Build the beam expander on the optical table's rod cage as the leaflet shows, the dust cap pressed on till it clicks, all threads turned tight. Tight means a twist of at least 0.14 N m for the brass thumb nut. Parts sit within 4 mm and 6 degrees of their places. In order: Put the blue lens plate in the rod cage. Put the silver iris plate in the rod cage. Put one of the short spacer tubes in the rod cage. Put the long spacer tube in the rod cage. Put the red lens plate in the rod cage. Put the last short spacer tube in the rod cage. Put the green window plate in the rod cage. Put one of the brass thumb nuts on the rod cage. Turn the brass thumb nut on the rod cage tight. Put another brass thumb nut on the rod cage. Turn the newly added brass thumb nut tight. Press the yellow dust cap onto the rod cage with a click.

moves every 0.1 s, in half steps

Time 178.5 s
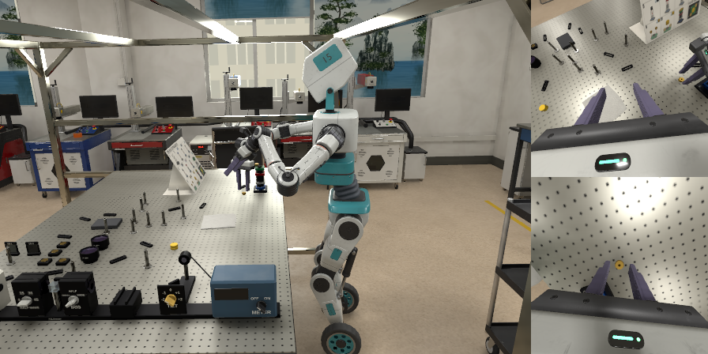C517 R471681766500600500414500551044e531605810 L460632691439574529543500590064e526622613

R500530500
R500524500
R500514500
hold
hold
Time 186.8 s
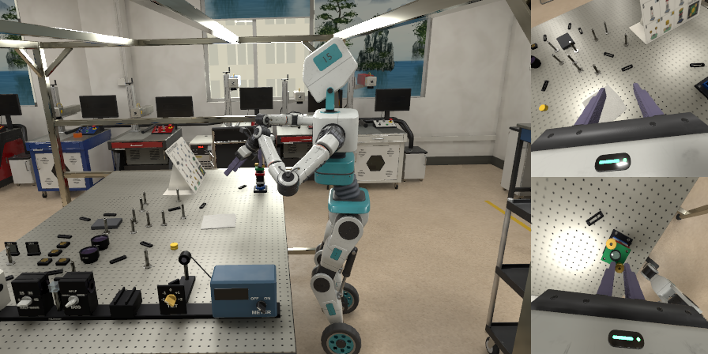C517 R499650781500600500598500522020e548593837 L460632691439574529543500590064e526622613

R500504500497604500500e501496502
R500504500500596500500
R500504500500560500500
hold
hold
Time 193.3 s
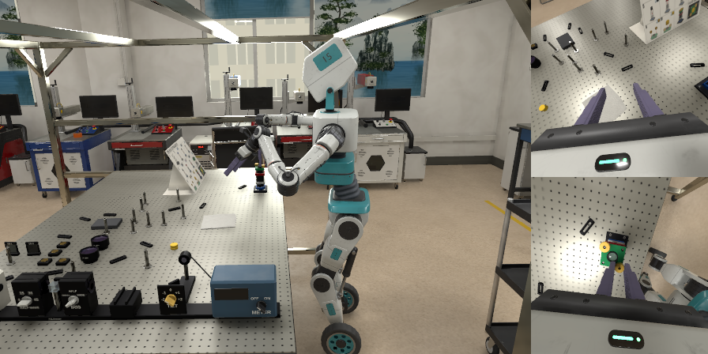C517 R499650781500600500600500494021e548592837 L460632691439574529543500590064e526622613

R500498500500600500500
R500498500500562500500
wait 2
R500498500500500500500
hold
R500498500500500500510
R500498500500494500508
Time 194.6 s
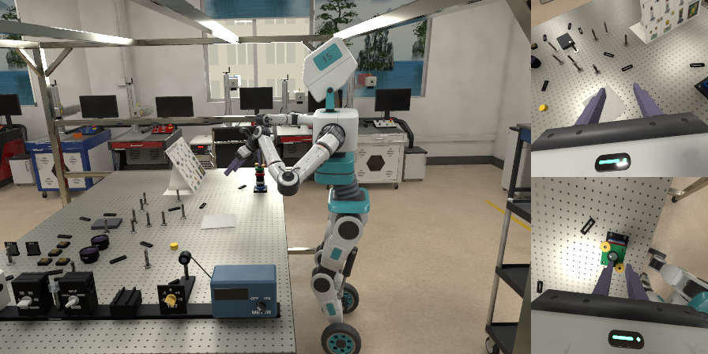C517 R499649781500600500599500516029e548592837 L460632691439574529543500590064e526621613

R500500500500392500500
R500502500500392500500
R500502500500392500500
R500500500500392500500e503494503
R500500500500392500500
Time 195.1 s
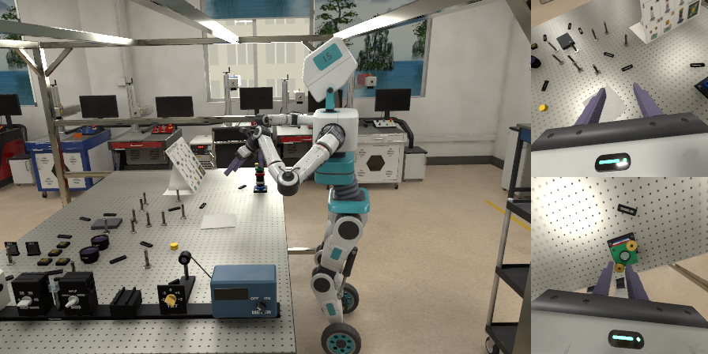C517 R499650781500600500536500593029e548592837 L460632691439574529543500590064e526621613

R500500500500392500500
R500500500500392500500
R500498500498392501500
R500500500498392501500
R500500500501392502500
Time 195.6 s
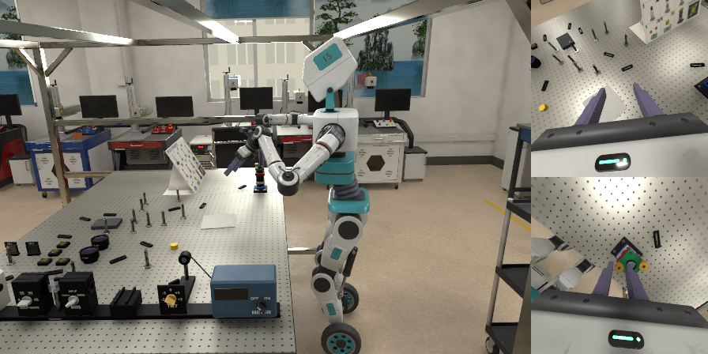C517 R499649781500600499438501578029e548592837 L460632691439574529543500590064e526621613

R500500500501392502500
R500500500500394500500
R501500502500394500500
R501500502500392500500
R500500500500392500500e501494502
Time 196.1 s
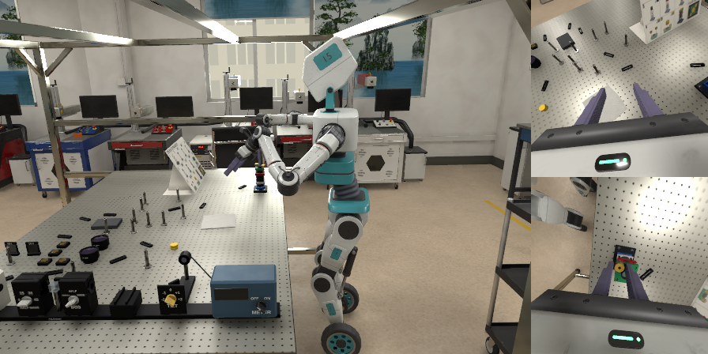C517 R499649781500600499401499486029e548592837 L460632691439574529543500590064e526621613

R500500500500392500500
R500500500500392500500
R500500500501392502500
R500500500501392502500
R500500500500392500500
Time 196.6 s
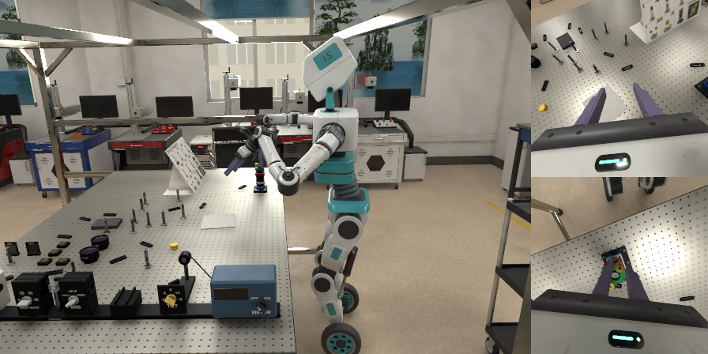C517 R499650781499600499462499408029e548591838 L460632691439574529543500590064e527621613

R500500500502392499500
R500500500501392502471
R500500500501392502500
R500500500500400500500
R498500501502444499500
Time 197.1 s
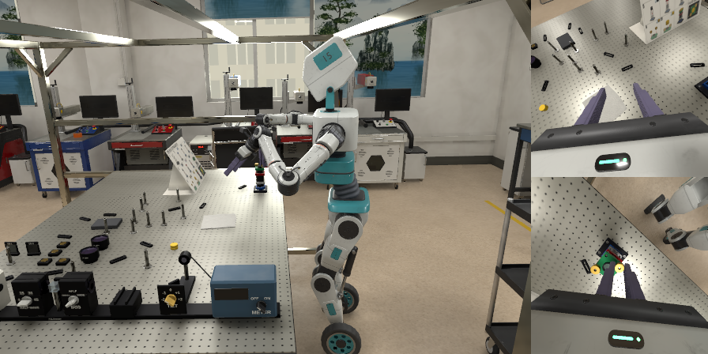C517 R499650781500600499558500419021e548591837 L460632691439574529543500590064e527621613

R500500500500498500500
R500500500500552500500
R500500500500590500500e501496502
R498500501500604500500
R498500501500608500500
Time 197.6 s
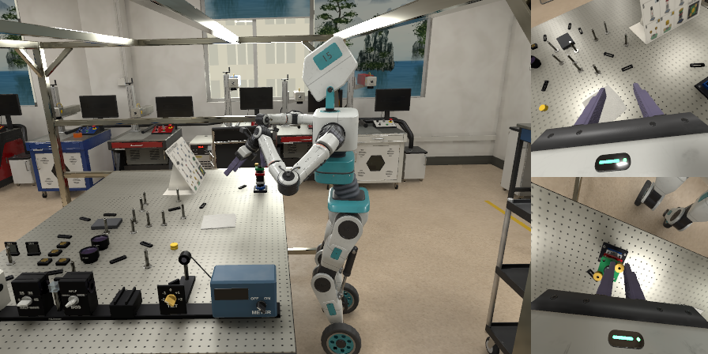C517 R499650781500600500511500401021e548591837 L460632691439574529543500590064e527621613

R498500501500608500500
R498500501500608500500
R498500501500608500500e501498502
R498500501500608500500
R498500501500608500500
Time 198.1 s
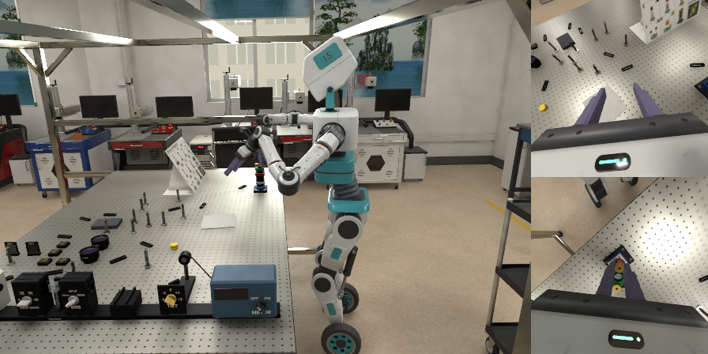C517 R499650781500600500420500440021e548591837 L460632691439574529543500590064e527621613

R498498501500608500500
R498498501500608500500
R500498503500608500500e504496505
R500498503500608500500
R500498503500608500500
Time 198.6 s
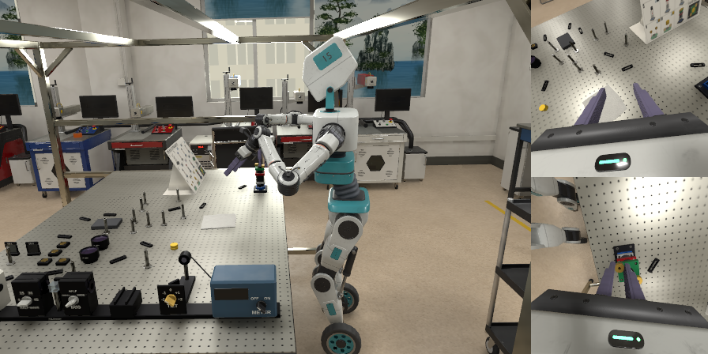C517 R499650781500600500408500538021e548591837 L460632691439574529543500590064e527621613

R501498502500608500500
R501498502500608500500
R501498502500608500500
R501498502500608500500e503496503
R501498502500608500500
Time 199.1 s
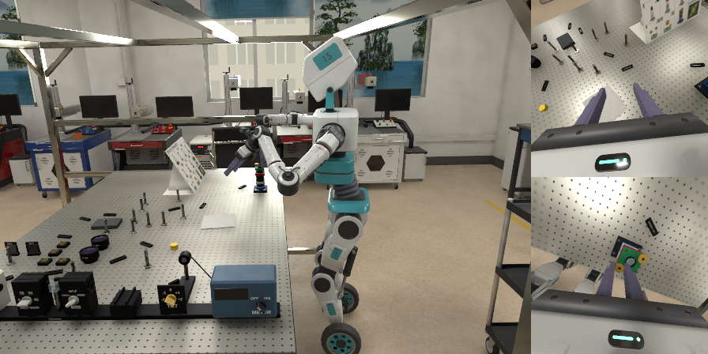C517 R499650781500600500486500599021e548592837 L460632691439574529543500590064e527621613

R501498502500608500500
R501498502499608498500
R500498500499608498500
R500498500500608500500
R500498500500608500500e503496503
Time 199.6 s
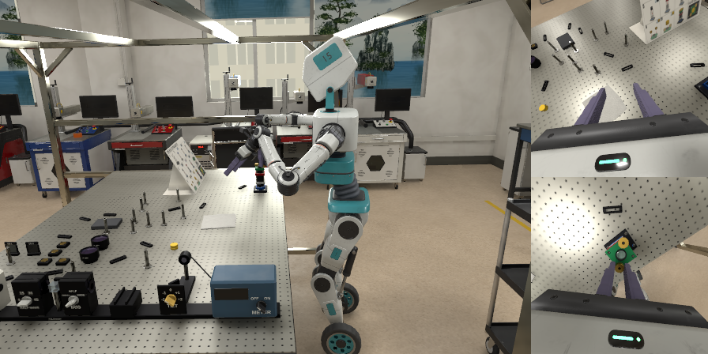C517 R499650781500600500578500562021e548592837 L460632691439574529543500590064e526621613

R500498500500608500500
R500498500500608500500
R500498500500608500500
R500498500500600500500
R500498500500562500500
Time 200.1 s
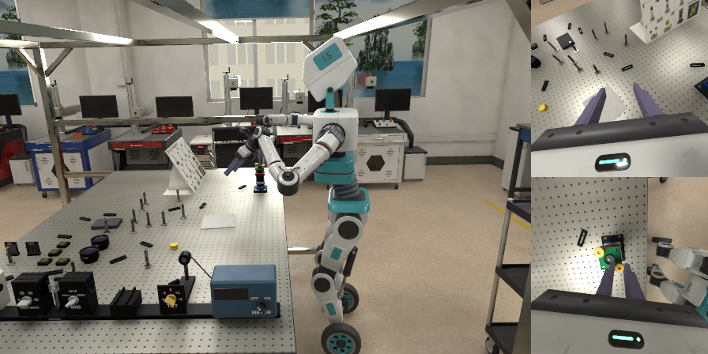C517 R499650781500600500594500466021e548593837 L460632691439574529543500590064e526621613

R500498500500522500500
hold
hold
R500498500500494500510
R500498500500482500508
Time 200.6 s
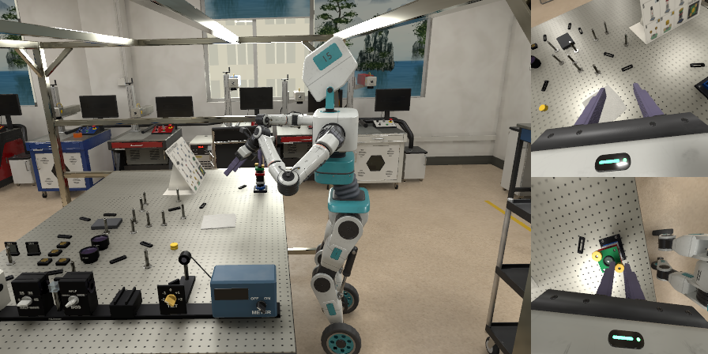C517 R499650781500600500591500459021e548593837 L460632691439574529543500590064e526621613

R500498500500446500500
R500498500500410500500
R500500500500394500500
R500500500500392500500e501494502
R500500500500392500500
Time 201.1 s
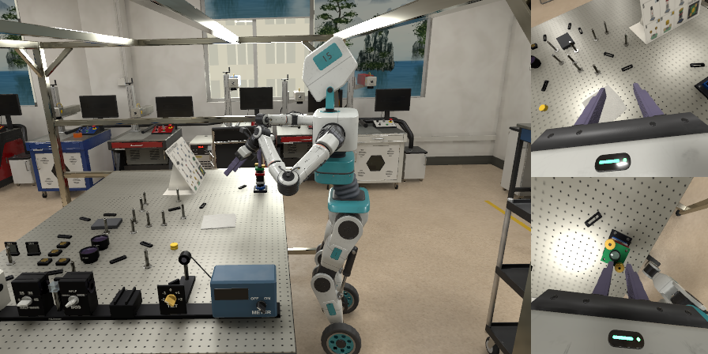C517 R499649781500600499593500537029e548592837 L460632691439574529543500590064e527621613

R500500500501392502500
R500502500500392500500
R500502500500392500500
R500500500500392500500
R500500500500392500500
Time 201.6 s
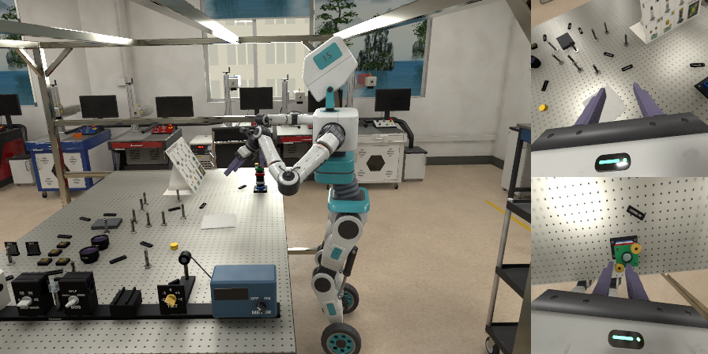C517 R499650781500600500516500599029e548592837 L460632691439574529543500590064e527621613

R500500500500392500500
R500500500500392500500
R500500500498392501500
R500500500498392501500
R501500502500392500500
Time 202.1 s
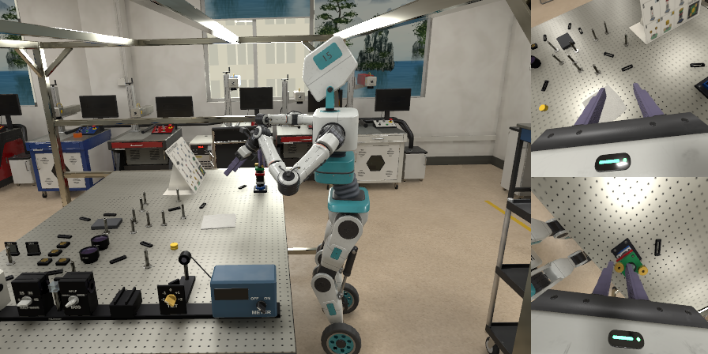C517 R499649781500600499423500564029e548592837 L460632691439574529543500590064e527621613

R500500500501392502500
R500500500501394502500
R500500500500394500500e498492501
R500500500500392500500 Le496506501
R500498500500392500500
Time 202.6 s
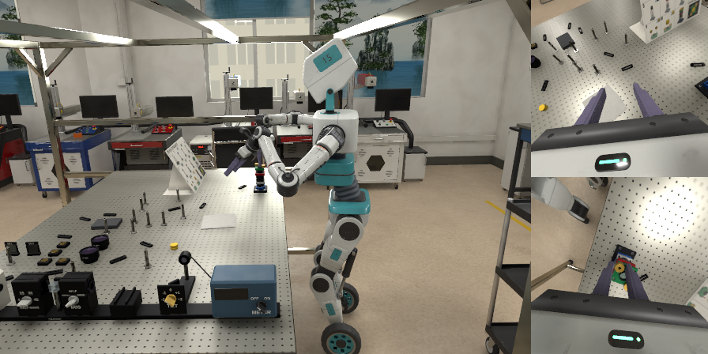C517 R499650781500600500406500466029e548591838 L460632691440574529543500590064e526622613

R500498500500392500500
R500502500500392500500
R500500500500392500500
R500500500501392502500
R500500500501392502500
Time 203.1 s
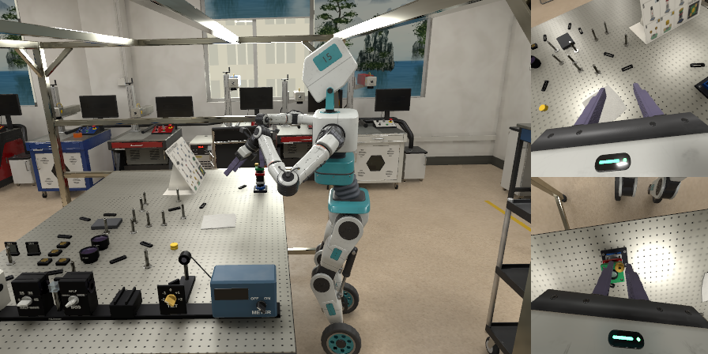C517 R499649781500600499482499402029e548591838 L460632691439574529543500590064e526621613

R500500500500392500471
R500500500502392499500
R500500500501400502500
R500500500500444500500
R501500502500498500500
